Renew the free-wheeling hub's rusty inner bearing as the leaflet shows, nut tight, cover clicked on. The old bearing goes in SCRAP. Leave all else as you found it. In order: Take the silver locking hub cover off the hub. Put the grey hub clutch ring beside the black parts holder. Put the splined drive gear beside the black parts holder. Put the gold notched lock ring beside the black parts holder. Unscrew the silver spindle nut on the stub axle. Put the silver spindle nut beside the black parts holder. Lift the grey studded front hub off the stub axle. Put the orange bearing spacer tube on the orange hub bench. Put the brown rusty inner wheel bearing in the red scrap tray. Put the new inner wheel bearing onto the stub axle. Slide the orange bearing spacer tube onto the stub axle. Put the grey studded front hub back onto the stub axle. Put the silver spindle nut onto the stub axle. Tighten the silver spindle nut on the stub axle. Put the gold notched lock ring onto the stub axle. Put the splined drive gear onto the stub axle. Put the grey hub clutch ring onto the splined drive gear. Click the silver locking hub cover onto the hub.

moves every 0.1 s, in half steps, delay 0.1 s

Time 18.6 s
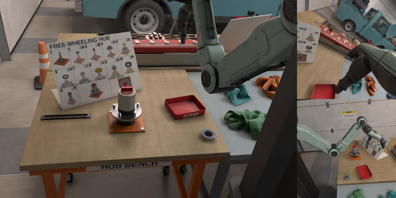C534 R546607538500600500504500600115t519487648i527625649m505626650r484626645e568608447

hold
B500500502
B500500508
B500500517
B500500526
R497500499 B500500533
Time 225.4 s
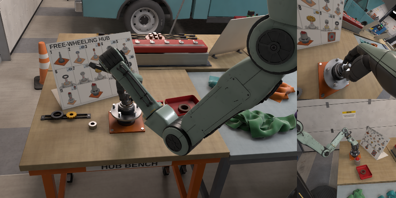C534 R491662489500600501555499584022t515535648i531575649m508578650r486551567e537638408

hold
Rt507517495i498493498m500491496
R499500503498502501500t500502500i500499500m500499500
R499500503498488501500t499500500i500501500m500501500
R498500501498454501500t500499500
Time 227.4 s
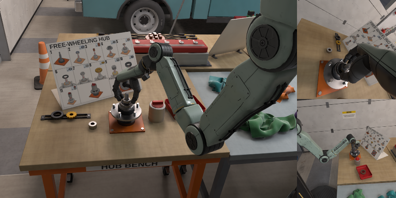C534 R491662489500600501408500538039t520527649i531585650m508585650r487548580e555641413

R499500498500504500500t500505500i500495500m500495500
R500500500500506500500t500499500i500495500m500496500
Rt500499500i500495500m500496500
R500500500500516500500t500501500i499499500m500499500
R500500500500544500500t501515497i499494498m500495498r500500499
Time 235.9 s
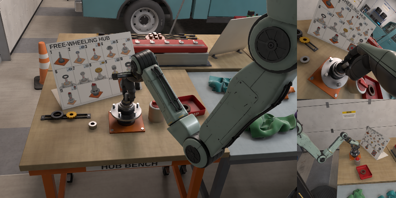C534 R493662490500600501475499597000t509552643i531576650m507564645r487549569e552644402

Rt512516493i497482494m500490496r499501499
Rt512506499i498489496m500497498r500500502
R486502490t508485505i499502499m500510501r500499506
R486502490t507470507i500511500m500519502r501497509
Rt510466508i500513501m500520503r501498508
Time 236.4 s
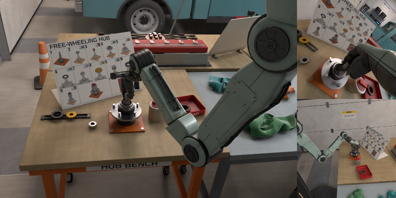C534 R492661490501600501476499597000t509555641i530575649m508571648r486549572e552644403

Rt511468506i500511501m500512501r500500506
R497512499t513475503i500504500
Rt504495501m500501500
R503492501t500504500i500499500
R501474497t497505500i500503500m500504500
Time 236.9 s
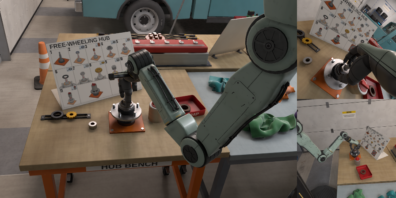C534 R490662489500600500474500597050t522518649i531587650m508587650r486549580e552644403

R499456498t498499500i500506500m500506500
R500442500
R490444502
R467466502498502501500
R443492502
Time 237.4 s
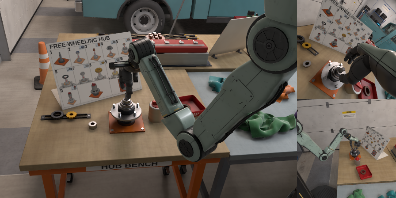C534 R489649489500600501475499597054t520519649i531593650m508593650r486549580e546641408

R422518504499502498500
R414536505500504500500
R413544503500504500500
R415546502501504502500
R416548504501506502500
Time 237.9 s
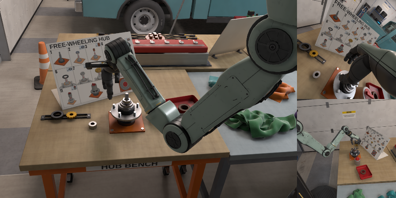C534 R467656490501600499478501598055t520519649i531593650m508593650r486549580e534636411

R416550504503506501500
R416550504503504501500
R418552504501504502500
R422550504501504502500
R426548503501504504500
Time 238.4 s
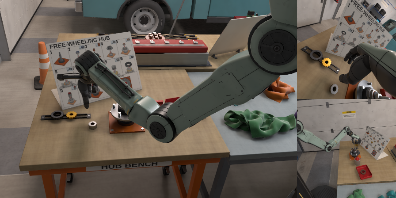C534 R444670491501600499483501599055t520519649i531593650m508593650r486549580e520627414

R433546504
R446536504503502501500
R473518502
R494506500
hold
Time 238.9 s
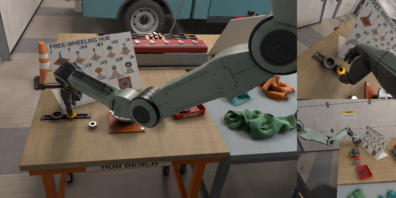C534 R430679492501600500485500599055t520519649i531593650m508593650r486549580e512620417

hold
R499526503
R499550503t500504500i500499500m500498500
R500544500t500507500i500495500m500495500
R500524500501502502500
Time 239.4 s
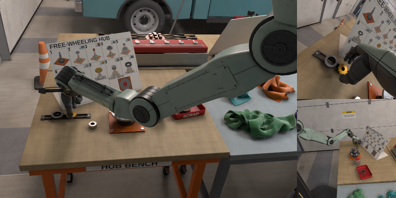C534 R430686492501600500485500599052t520521649i531593650m508592650r486549580e511619417

R500510500t500505500i500495500m500495500
R500504500t500505500i500495500m500495500
R500502500m500495500
R500502500500498500500t500500499i500495500m500500499
Rt500504499i500499500m500499499
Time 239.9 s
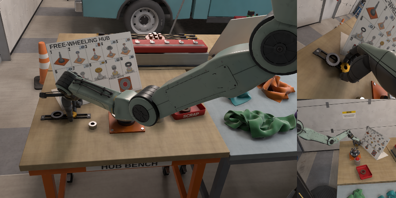C534 R430688492500600500486500599040t520526649i531586650m508586650r486549580e511619417

Rt500510498i500498499m500497499r500500497
Rt501515497i499496499m500494499r500500496
R500500500i499495499
Ri499494499m500493498r500500497
R500496500t501512498r500500497
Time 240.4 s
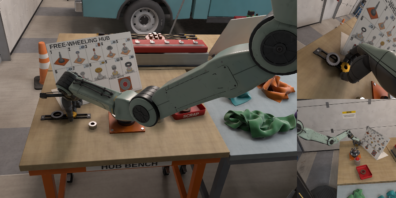C534 R430689492500600500485500599038t520529648i531586650m508586650r486549576e511619417

R500486500r500500497
R503462501r500501497
R511442500r500501497
R525432499
R540432498r500501497
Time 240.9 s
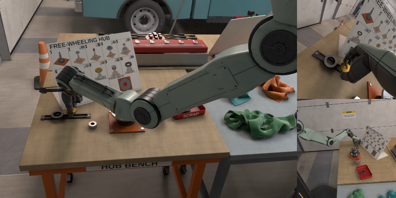C534 R432679492500600501485499599038t519528649i531586650m508586650r486550571e515622416

R554436496
R567438496
R576444497r500501498
R581450495
R584454496
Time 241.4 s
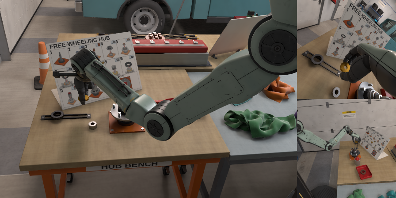C534 R447663491499600501485499599038t519528649i531586650m508586650r486551568e524630413

R586458495
R588464496
R588468496
R590472496
R593478497
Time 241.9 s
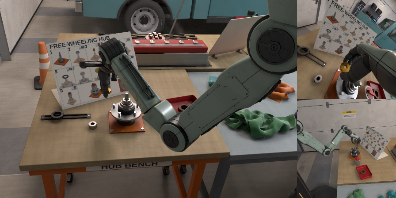C534 R473652490499600501485499599038t519528649i531586650m508586650r486551567e539638409

R582492496
R565506497
R540508498
hold
hold
